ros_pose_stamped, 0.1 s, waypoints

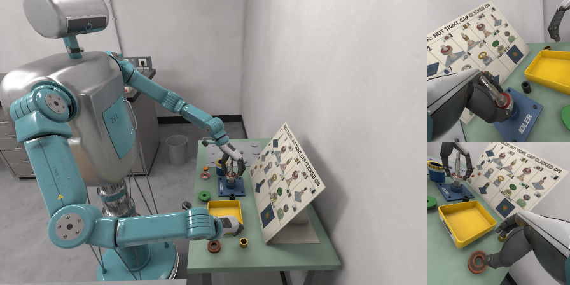R 500 -299 889, -11 24 -96, 92 39 0, 59, tips 15 10 125, 21 83 126, 4 84 126. L 548 0 901, -9 -22 -97, -92 39 0, 40, tips 15 -18 124, 22 -74 125, 3 -73 125. Base. Camera 482 -778 1552, -1 85 -53, 100 -1 -3
right_pose: {position: {x: 0.5003, y: -0.2985, z: 0.8891}, orientation: {x: -0.547, y: -0.826, z: -0.072, w: 0.112}}
right_gripper: {position: 0.0589}
right_thumb: {thumb_x: 0.0151, thumb_y: 0.0099, thumb_z: 0.1246}
right_index: {index_x: 0.0212, index_y: 0.0835, index_z: 0.1256}
right_middle: {middle_x: 0.0040, middle_y: 0.0841, middle_z: 0.1256}
left_pose: {position: {x: 0.5483, y: -0.0003, z: 0.9010}, orientation: {x: 0.549, y: -0.827, z: 0.068, w: 0.100}}
left_gripper: {position: 0.0402}
left_thumb: {thumb_x: 0.0147, thumb_y: -0.0180, thumb_z: 0.1243}
left_index: {index_x: 0.0217, index_y: -0.0735, index_z: 0.1255}
left_middle: {middle_x: 0.0034, middle_y: -0.0729, middle_z: 0.1253}
base: {forward: 0.0000, left: 0.0000, turn_left: 0.000}

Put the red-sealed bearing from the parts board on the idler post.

right_pose: {position: {x: 0.5601, y: -0.2940, z: 0.8825}, orientation: {x: -0.547, y: -0.826, z: -0.075, w: 0.111}}
right_gripper: {position: 0.0594}
right_thumb: {thumb_x: 0.0152, thumb_y: 0.0100, thumb_z: 0.1246}
right_index: {index_x: 0.0212, index_y: 0.0837, index_z: 0.1256}
right_middle: {middle_x: 0.0041, middle_y: 0.0850, middle_z: 0.1255}
left_pose: {position: {x: 0.5486, y: -0.0004, z: 0.8817}, orientation: {x: 0.549, y: -0.826, z: 0.071, w: 0.106}}
left_gripper: {position: 0.0262}
left_thumb: {thumb_x: 0.0168, thumb_y: -0.0354, thumb_z: 0.1207}
left_index: {index_x: 0.0209, index_y: -0.0613, index_z: 0.1231}
left_middle: {middle_x: 0.0038, middle_y: -0.0668, middle_z: 0.1238}
base: {forward: 0.0002, left: -0.0001, turn_left: 0.000}
